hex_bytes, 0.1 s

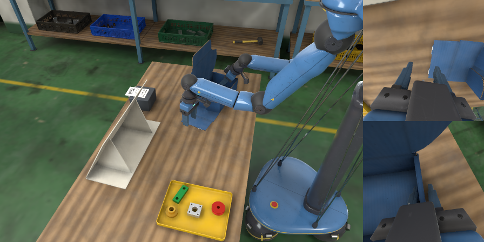R 210 1002 1393, -42 84 36, 49 -12 86, 25. L 3 959 1028, -1 100 1, 58 0 81, 55. Base. Camera 1027, -3 69 73, 100 4 0

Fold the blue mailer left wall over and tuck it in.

80A8037F4800800800BD28067DE8277F08067DE696800800800
